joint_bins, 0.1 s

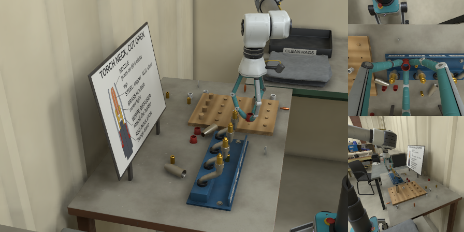R joints 73 8 -95 106 72 -87 44, 428 143 160, 0 1 -100, 57 82 1, 17, tips 0 -15 199, 13 7 199, -13 7 199. Torso joints 502. Base. Camera 394 1449 869, 18 -86 -48, -98 -20 -2

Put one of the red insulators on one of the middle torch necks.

129 122 130 116 130 128 121 2 128 128 128 128 128 128 128 128 128 128 128 128 128
